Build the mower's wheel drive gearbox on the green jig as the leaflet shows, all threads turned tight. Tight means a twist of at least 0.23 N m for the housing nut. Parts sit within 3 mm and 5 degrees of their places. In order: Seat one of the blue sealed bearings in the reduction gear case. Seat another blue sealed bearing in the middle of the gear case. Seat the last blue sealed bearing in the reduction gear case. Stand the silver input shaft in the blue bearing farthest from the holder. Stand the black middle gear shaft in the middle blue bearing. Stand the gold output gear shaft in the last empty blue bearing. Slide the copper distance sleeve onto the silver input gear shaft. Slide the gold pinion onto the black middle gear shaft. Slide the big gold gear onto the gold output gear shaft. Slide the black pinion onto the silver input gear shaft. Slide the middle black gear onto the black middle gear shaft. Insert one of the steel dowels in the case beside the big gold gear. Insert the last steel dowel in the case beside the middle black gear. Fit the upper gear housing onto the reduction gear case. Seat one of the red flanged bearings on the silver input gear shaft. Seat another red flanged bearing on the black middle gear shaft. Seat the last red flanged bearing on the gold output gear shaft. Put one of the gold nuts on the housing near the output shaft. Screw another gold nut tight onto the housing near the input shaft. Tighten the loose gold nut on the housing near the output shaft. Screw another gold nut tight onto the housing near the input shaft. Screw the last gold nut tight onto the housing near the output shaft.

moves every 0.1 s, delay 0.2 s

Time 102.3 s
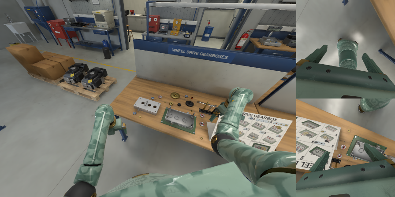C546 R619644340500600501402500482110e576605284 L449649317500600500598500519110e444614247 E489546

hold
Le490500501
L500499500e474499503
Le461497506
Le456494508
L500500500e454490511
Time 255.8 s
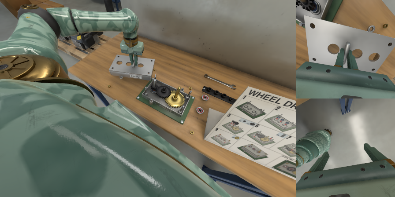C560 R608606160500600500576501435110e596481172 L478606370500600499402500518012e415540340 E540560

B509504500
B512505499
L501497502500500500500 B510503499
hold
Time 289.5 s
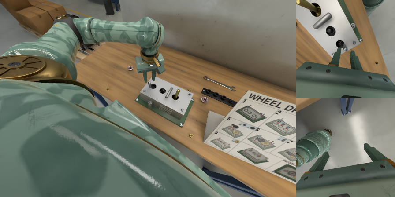C560 R608607160500600500576501435110e596481172 L501599332501600499403501477029e430548346 E540560

L499516500
L500515499
L501512500501500500491
L502507501
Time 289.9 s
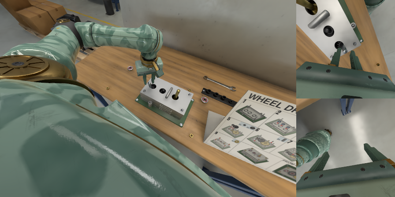C560 R608607160500600500576501435110e596481172 L500604332501600499403501477029e429551345 E540560

L503503501
L505500501
L506499501
L506499501
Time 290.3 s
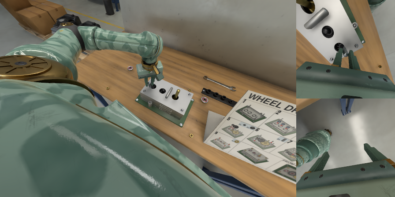C560 R608607160500600500576501435110e596481172 L501608333501600500403501477020e430553345 E540560

L505499501
L505500501
L505500501
L505500501
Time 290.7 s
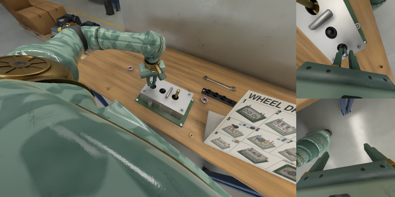C560 R608607160500600500576501435110e596481172 L503608333501600500403501477020e432553346 E540560

L504499501
L504499501
L503499501
L502500500
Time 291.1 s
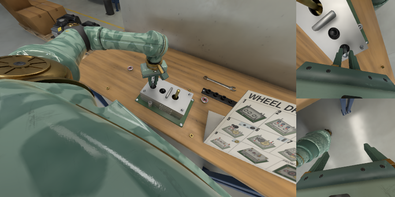C560 R608607160500600500576501435110e596481172 L505608334501600500403501477020e434554346 E540560

hold
hold
hold
L499493500
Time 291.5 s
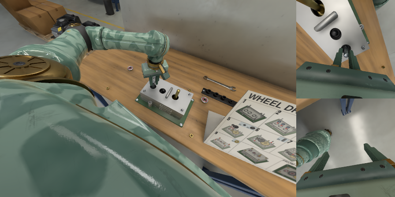C560 R608607160500600500576501435110e596481172 L506608334501600500403501477020e435554346 E540560

L499485501
L495480507500499500500
L489482514500498500500
L479495528499497501500
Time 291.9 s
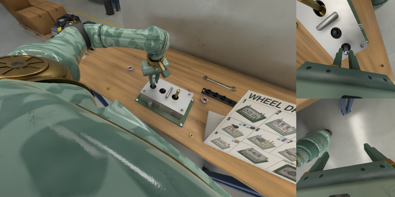C560 R608607160500600500576501435110e596481172 L506604334501600500403501477020e435552347 E540560

L471510541499495501540
L465519550500494500500
L463522553501493500500
L461523554501492500500
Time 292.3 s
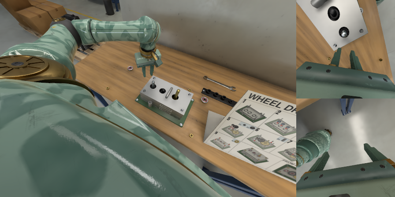C560 R608607160499600500576501435110e596481172 L497604348500600499404500471043e427549345 E540560

L461523554500492500500
L462522554500493500500
L462523553501493500500
L466522548501494500500
